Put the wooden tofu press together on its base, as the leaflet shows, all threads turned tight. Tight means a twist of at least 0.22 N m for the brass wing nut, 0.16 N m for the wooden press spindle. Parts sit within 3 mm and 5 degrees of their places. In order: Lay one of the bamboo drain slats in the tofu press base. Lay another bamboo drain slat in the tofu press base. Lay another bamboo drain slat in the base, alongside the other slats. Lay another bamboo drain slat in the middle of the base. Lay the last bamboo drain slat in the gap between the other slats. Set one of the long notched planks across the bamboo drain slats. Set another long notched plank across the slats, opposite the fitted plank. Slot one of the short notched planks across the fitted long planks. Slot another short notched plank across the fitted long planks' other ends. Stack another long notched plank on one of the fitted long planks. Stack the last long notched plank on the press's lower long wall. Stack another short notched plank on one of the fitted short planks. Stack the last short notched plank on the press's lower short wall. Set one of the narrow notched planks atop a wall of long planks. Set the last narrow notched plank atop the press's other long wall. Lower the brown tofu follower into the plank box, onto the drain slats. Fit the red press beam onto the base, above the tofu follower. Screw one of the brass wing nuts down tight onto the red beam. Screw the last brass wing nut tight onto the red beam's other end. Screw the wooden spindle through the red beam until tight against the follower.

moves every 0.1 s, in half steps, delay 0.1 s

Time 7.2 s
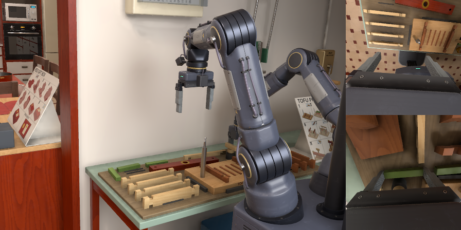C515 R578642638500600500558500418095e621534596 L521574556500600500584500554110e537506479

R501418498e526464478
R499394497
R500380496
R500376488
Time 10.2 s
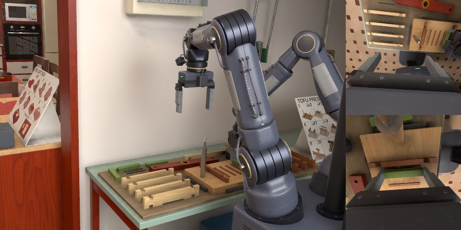C515 R573636591510599507553501415095e614518571 L521574556500600500584500554110e537506480

R499502497496500507500
R499502497492500512500
R501502498490500515500
R500502500491500513511
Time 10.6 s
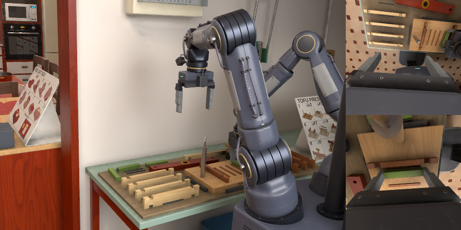C515 R573637591505600504553501415095e618518574 L521574556500600500584500554110e537506480

hold
hold
hold
R503500499
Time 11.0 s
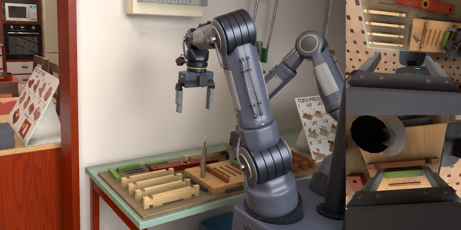C515 R572637592500600501553500415106e619518576 L521574556500600500584500554110e537506480

hold
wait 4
R503500499499500502500
R504500498
hold
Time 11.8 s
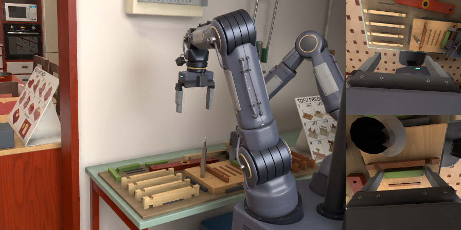C515 R573638592500600500553500415106e620518576 L521574556500600500584500554110e537506480

hold
hold
R501480498 L495510511
R503456499 L484522528
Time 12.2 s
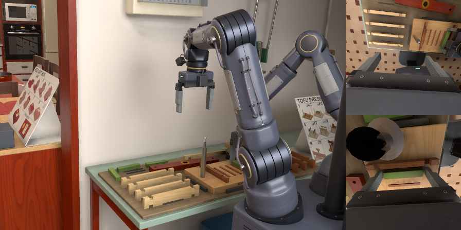C515 R573637591500600500553500415106e620517576 L520575557500600500584500554110e536506480

R503422499 L471540550500502500500
R508402503 L460554567
R526402519500498500500 L453564577500502500500
R550422537 L450568582
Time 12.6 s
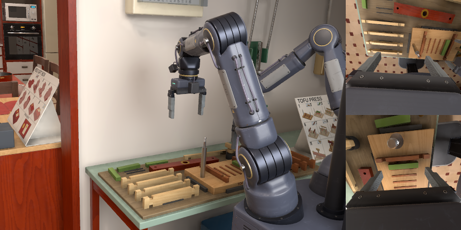C515 R575619593499600501554501416106e633511571 L512586569501600499585500553110e532509496

R576456560500498500500 L451568585502504501500
R591484572500496500503 L449568584
R603498580 L448570585502504501500
R602500579499496497504 L449572584
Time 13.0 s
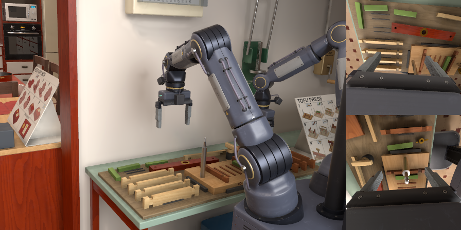C515 R592613607499600500555501417109e646509571 L502600587501600499586500551110e525519516

R598500577 L452576579502502501500
R588500570500496500500 L457580572502502501500
R568500553 L463588562502502501500
R545500533 L470596547
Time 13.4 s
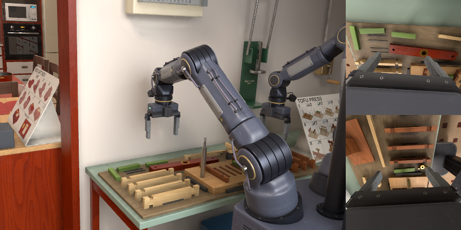C515 R610613622499600500557500418110e653510573 L492617602501600499587500549110e520535533

R522500514 L478600531
L485594519502502501500
L494576510
R501498498 L498550503
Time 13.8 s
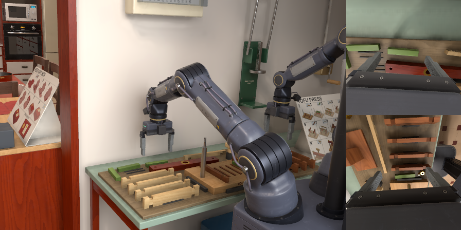C515 R613614624500600500557500418110e654510573 L489637608501600499587500549110e517548541

R501498498 L500522500
L501506498
hold
hold
hold
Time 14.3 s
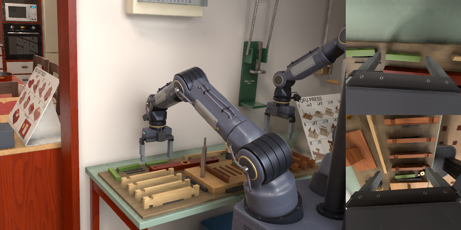C515 R613613624500600500557500418110e654510573 L489640608500600500587500549110e516549541

hold
R499498497
L502496497
R498498499
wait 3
L502508497
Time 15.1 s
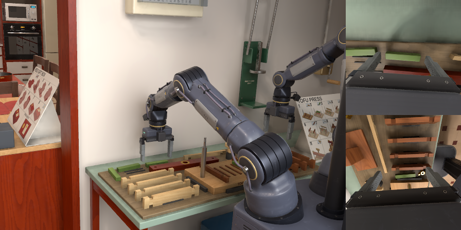C515 R613613624500600500557500418110e654510573 L489639608500600500587500549110e517549541

L502516497
L500522496
L499522497
hold
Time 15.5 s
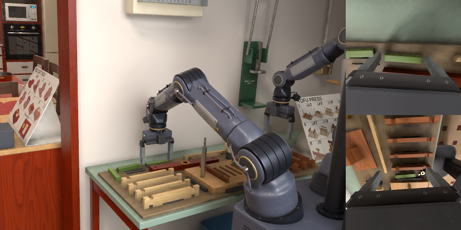C515 R613613624500600500557500418110e654510573 L489644607500600500587500549110e516551542

L501504498
hold
L501498498502500501470
L501498498
hold
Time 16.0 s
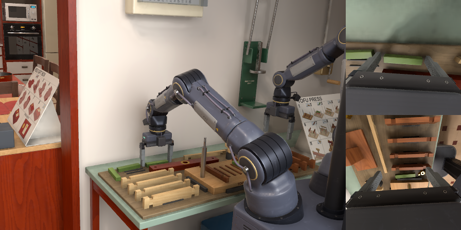C515 R613613624500600500557500418110e654510573 L489644607500600500587500549110e516551542

hold
hold
hold
hold
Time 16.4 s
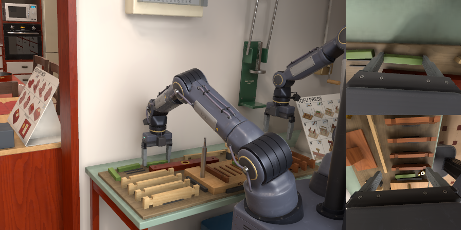C515 R613613624500600500557500418110e654510573 L489644607500600500587500549095e516551542

hold
L501478498
L502456497500498500500
L512436493500492500500
L527428487502482501500
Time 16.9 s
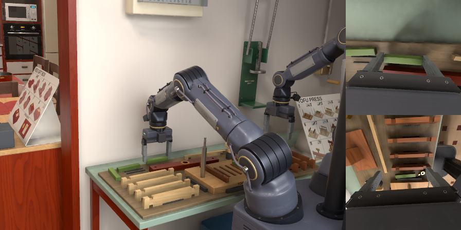C515 R613613624500600500557500418110e654510573 L490637607500600501586500551095e517546540

L557438474503460502500
L585454464502440504500
L604464455502426504500
L613464453502420504500
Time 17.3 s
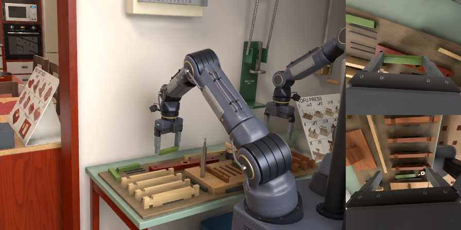C515 R613613624500600500557500418110e654510573 L506626601497600502561500579095e528530533

L610464449502420504500
L613462449501418506500
L610462449501418506500
L611464452500418504500
